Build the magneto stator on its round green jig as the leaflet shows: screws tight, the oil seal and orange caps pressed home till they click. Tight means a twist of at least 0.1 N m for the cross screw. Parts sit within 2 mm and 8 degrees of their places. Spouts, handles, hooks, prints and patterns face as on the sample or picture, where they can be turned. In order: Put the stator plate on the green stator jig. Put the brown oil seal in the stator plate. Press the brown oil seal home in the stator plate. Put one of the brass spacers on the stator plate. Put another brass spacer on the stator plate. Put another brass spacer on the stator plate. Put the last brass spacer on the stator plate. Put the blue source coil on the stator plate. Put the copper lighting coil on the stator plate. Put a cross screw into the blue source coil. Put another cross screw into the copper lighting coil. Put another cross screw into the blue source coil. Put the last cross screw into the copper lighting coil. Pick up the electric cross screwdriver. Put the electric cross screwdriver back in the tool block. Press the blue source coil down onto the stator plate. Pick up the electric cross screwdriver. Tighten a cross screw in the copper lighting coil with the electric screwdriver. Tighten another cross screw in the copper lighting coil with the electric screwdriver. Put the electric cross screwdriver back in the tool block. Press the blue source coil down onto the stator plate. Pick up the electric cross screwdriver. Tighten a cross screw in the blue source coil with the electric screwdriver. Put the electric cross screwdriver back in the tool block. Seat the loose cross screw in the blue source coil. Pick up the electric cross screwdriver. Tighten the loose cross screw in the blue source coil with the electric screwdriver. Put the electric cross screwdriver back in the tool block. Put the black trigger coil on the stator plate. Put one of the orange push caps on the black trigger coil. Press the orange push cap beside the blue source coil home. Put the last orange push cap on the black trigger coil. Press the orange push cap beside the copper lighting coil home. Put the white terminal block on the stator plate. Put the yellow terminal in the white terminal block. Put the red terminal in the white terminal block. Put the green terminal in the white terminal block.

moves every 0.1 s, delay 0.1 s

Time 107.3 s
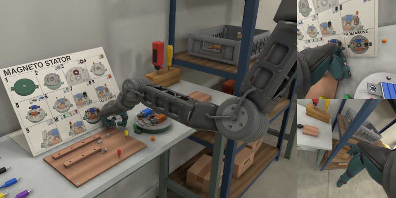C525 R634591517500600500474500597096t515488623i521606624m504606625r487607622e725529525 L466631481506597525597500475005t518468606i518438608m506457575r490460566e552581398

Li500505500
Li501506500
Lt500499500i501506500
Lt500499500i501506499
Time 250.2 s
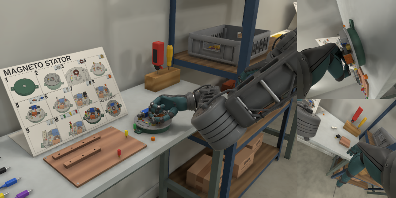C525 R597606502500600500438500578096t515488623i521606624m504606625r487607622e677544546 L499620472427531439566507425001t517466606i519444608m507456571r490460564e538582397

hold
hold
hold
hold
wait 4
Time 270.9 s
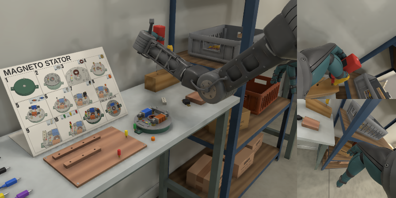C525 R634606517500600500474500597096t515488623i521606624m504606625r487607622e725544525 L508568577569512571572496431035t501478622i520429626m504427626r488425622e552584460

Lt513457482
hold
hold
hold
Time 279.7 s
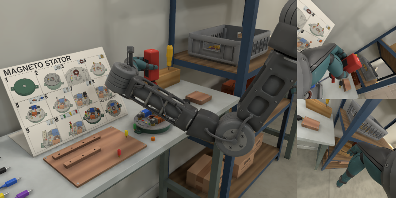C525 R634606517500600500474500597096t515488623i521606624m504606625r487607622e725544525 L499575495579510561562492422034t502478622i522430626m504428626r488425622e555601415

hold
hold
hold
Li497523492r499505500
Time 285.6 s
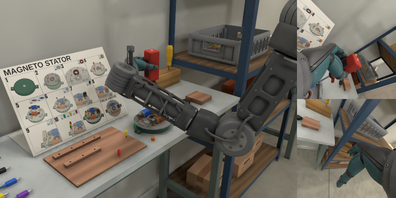C525 R634606517500600500474500597096t515488623i521606624m504606625r487607622e725544525 L499575495579510561562491422034t500478622i522429626m504427626r487425623e555601415

hold
hold
hold
hold
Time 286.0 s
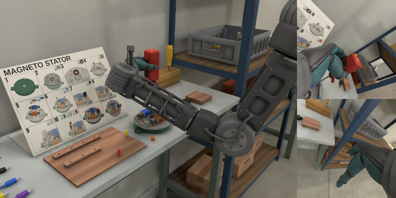C525 R634606517500600500474500597096t515488623i521606624m504606625r487607622e725544525 L499575495579510561562491422034t500478622i522429626m504427626r487425623e555601415

L500502500
L500503500
L500505500
L501506500
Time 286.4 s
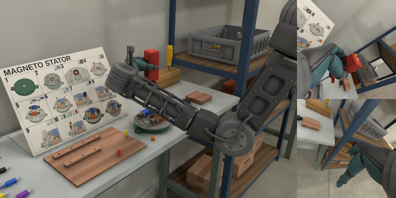C525 R634606517500600500474500597096t515488623i521606624m504606625r487607622e725544525 L499575495579510561562492422035t502478622i522429626m504427626r488425623e555601415

hold
hold
hold
L501504499
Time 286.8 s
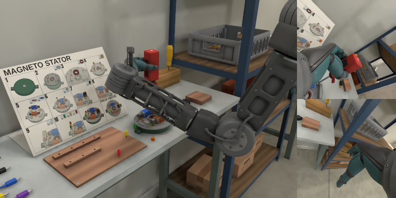C525 R634606517500600500474500597096t515488623i521606624m504606625r487607622e725544525 L499576495578510561562492422035t502478622i522429626m504427626r488425623e555601415

L502504499499501500500
hold
hold
hold
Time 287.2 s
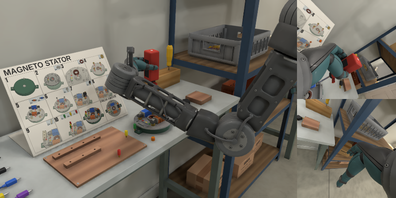C525 R634606517500600500474500597096t515488623i521606624m504606625r487607622e725544525 L499576495579510561562492422035t502478622i522429626m504427626r488425623e555601415

hold
hold
Lt511455480m500514496
hold
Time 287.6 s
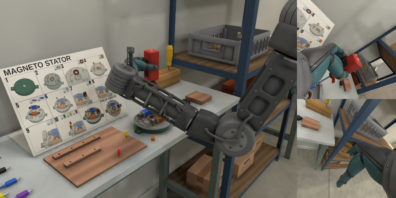C525 R633606517500600500474500597096t515488623i521606624m504606625r487607622e725544525 L499576495579510561562492422035t502478622i522429626m504427626r488425623e555601415

hold
hold
hold
hold
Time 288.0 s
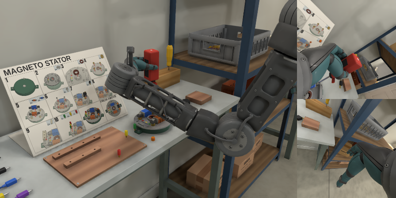C525 R633606517500600500474500597096t515488623i521606624m504606625r487607622e725544525 L499576495579510561562492422035t502478622i522429626m504427626r488425623e555601415

hold
hold
hold
hold
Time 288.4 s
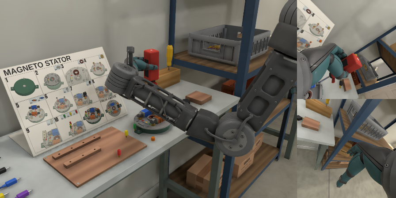C525 R634606517500600500474500597096t515488623i521606624m504606625r487607622e725544525 L499576495579510561562492422034t502478622i522429626m504427627r488425623e555601415

Lt510456481i498526491r500508498
hold
hold
hold
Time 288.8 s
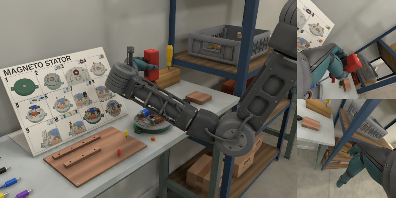C525 R634606517500600500474500597096t515488623i521606624m504606625r487607622e725544525 L499576495579510561562492422034t501478622i522429626m504427627r487425623e555601415

hold
hold
hold
hold
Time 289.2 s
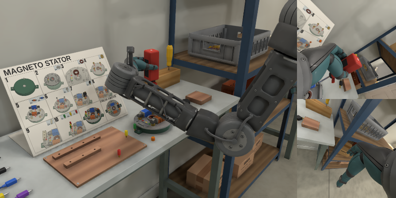C525 R634606517500600500474500597096t515488623i521606624m504606625r487607622e725544525 L499576495579510561562492422034t501478622i522429626m504427626r487425623e555601415

hold
hold
hold
hold
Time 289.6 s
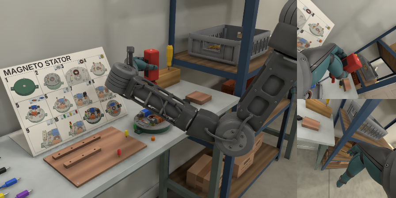C525 R634606517500600500474500597096t515488623i521606624m504606625r487607622e725544525 L499576495579510561562492422034t501478622i522429626m504427626r487425623e555601415

hold
hold
hold
L501503499
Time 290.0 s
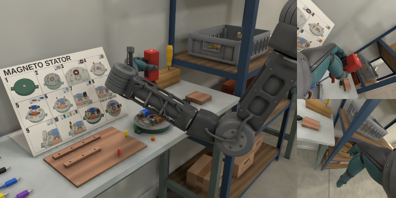C525 R634606517500600500474500597096t515488623i521606624m504606625r487607622e725544525 L499576495579510561562492422034t501478622i522429626m504427626r487425623e555601415

L501501500
L501501500
L501500500
hold
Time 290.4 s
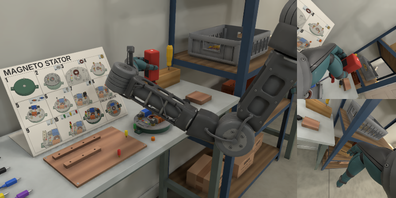C525 R634606517500600500474500597096t515488623i521606624m504606625r487607622e725544525 L499575495579510561561491422034t500477622i521429626m504427626r487425623e555601415

hold
hold
L500500500
hold
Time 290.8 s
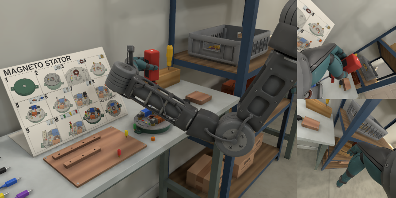C525 R634606517500600500474500597096t515488623i521606624m504606625r487607622e725544525 L499575495579510561562491422034t500477622i521429626m504427626r487425623e555601415

R500500500
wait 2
L500499500
L500497500
L500495500
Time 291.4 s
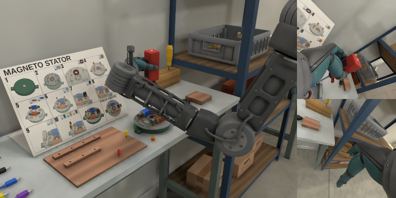C525 R634606517500600500474500597096t515488623i521606624m504606625r487607622e725544525 L499575495579510561562491422034t499477622i521429626m504427626r487425623e555601415

L499493500
L499491500
L499490501
hold
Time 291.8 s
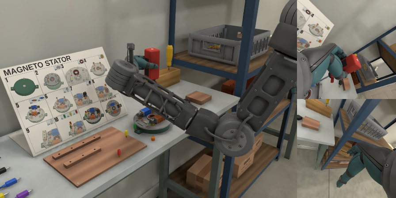C525 R634606517500600500474500597096t515488623i521606624m504606625r487607622e725544525 L499573495579510561562490422034t499477622i521429626m503427626r487425623e554600415

hold
hold
hold
hold
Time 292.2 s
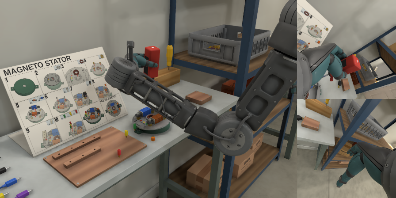C525 R634606517500600500474500597096t515488623i521606624m504606625r487607622e725544525 L499572495579510560561491422033t496477621i521431626m504427627r487423623e554600415

hold
hold
Lt517457483r500509498
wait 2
L499488501500499500500t518457483r500508498
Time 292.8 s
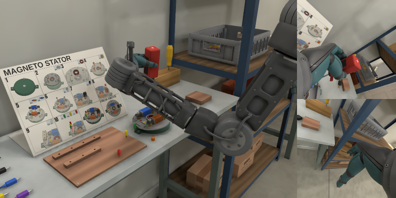C525 R634606517500600500474500597096t515488623i521606624m504606625r487607622e725544525 L499572495579510560561491421033t496477621i521430626m504427627r487423623e554600415

L500476504
L501471514500499500500
L502474526499498499500
L504483538499496499500
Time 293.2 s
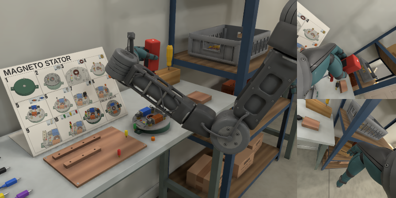C525 R634606517500600500474500597096t515488623i521606624m504606625r487607622e725544525 L499563499578510562562491422033t498477621i521430626m504427627r487423622e550598418

L505493546499495499500t518457482r500507499
L506498550499495499500e502498526
L506499551499495499500
L506500552499495499500
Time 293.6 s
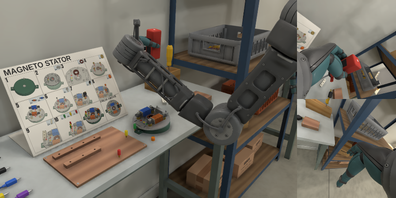C525 R634606517500600500474500597096t515488623i521606624m504606625r487607622e725544525 L501560519574510566567488427034t498477621i521430626m504427627r486424622e550597428

L506500551499495499500
L505500550499495498500
L505500551499495498500t518456482
L506500551499495499500
